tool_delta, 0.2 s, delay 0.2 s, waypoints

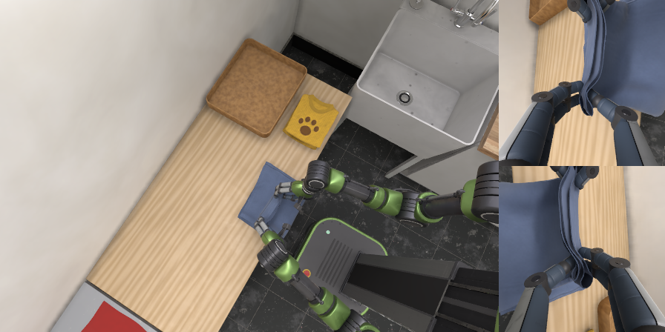R 109 1227 186, -70 71 -2, -66 -64 39, 0, tips 0 -12 146, 12 3 146, -12 5 147. L 44 1227 76, -32 71 62, 66 64 -39, 0, tips 0 11 146, 12 -6 147, -12 -5 147. Base. Camera 1373, 0 97 24, 100 0 0

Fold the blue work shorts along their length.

R489507535500500500500t500532481i500478487m500474485 L483493533501500500500t500467480i500524487m500524486 B500500500
